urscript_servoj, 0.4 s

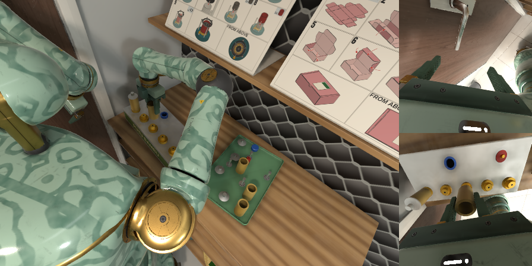R joints 118 4 -110 79 140 -91 122, 498 21 194, -1 0 -100, -42 -91 1, 39. L joints 159 20 -131 138 156 -108 103, 310 251 283, 2 67 -74, -25 -71 -65, 110. Torso joints 290. Base. Camera -32 -308 772, 63 15 -76, 32 -94 8
servoj([2.0604, 0.0622, -1.9188, 1.3873, 2.4493, -1.5948, 2.1219]) # right
rq_move(166) # right
servoj([2.7752, 0.3556, -2.2931, 2.4098, 2.7188, -1.8893, 1.8032]) # left
rq_move(0) # left
set_torso([0.290])
set_base([0.000, 0.000, 0.0000])

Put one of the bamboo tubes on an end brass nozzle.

servoj([1.9465, -0.1860, -1.9165, 1.0118, 2.4527, -1.6393, 2.0554]) # right
rq_move(254) # right
set_base([0.000, 0.000, 0.0001])
